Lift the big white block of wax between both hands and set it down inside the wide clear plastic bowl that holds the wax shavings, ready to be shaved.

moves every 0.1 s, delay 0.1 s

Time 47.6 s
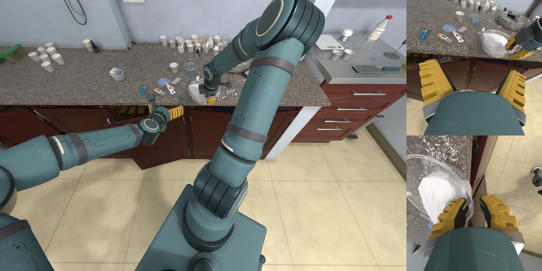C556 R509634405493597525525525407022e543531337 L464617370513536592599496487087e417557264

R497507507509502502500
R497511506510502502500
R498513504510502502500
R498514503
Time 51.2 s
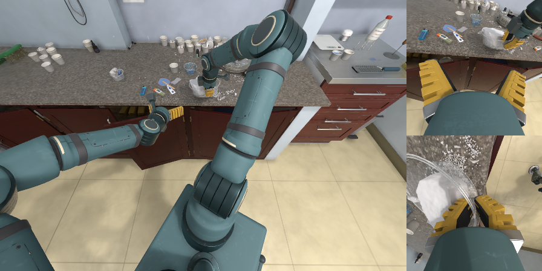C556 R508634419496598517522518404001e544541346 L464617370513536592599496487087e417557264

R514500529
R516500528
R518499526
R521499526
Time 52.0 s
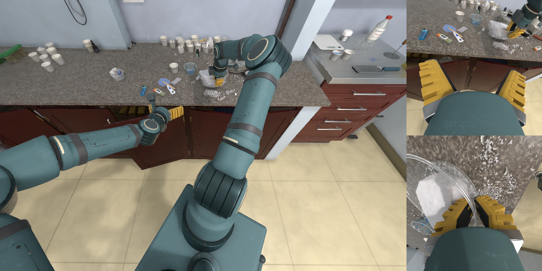C556 R524635442495598518522519404001e547558356 L464617370513537592599496487087e417557264

R513513507508500501500e511506498
R505514499507501501500e511501495
R500513495506500502500
R500510496505500501500
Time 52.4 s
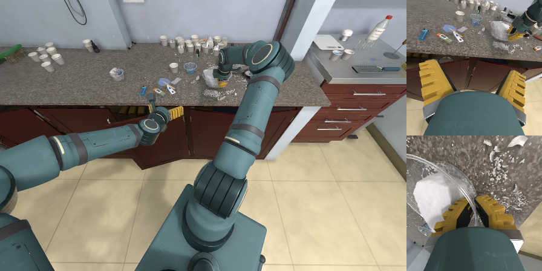C556 R527641443494596527521528406001e551560356 L464617370513536592599496487087e417557264

R500506498504500501500
R500504499
R500502499
R500502499
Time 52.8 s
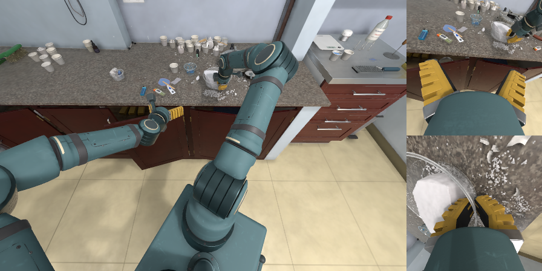C556 R527643443492595531521532408001e552559355 L464617370513536592599496487087e417557264

hold
hold
R500499500
hold
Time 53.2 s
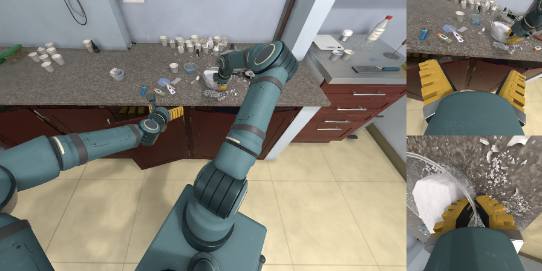C556 R527643443492595531521532408001e552559355 L464617370513536592599496487087e417557264

hold
hold
hold
R500501500500500500511
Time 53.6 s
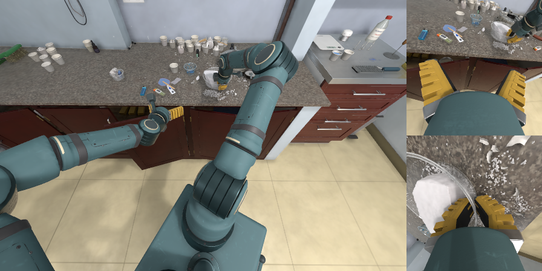C556 R527643442492595531521532408001e552559355 L464617370513536592599496487087e417557264

hold
hold
R500500500
hold
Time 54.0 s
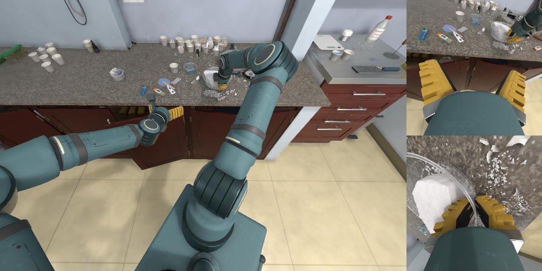C556 R527643442492595531521532408008e552559355 L464617370513536592599496487087e417557264

hold
R500497499
R501492496
R501485493
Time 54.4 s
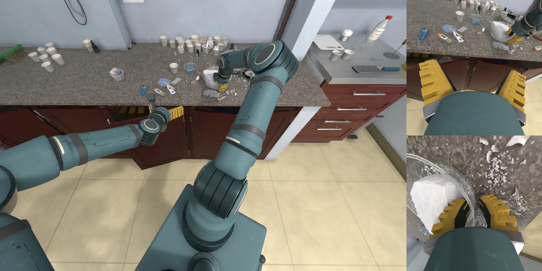C556 R527643442492595531521532408019e552559354 L464617370513537592599496487087e417557264

R501478492
R500470489501500500540
R499462485501500500540
R496458480500500500540
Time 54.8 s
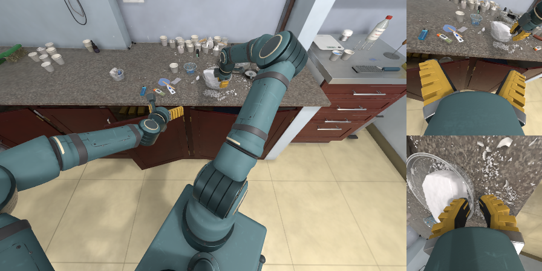C556 R528632438492594532521533408019e553552350 L464617370513537592599496487087e417557264

R493459476499500500540
R491464475499500500540
R490470477500499500537
R492478482e494480482
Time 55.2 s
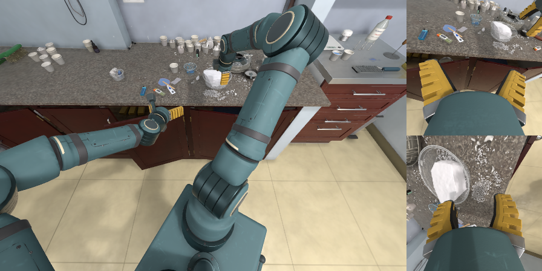C556 R525616428493595532521533408070e550537340 L464617370513536592599496487087e417557264

R494485487e496487487
R497491492e497492492
R498495496e498495496
R499498498e500498499
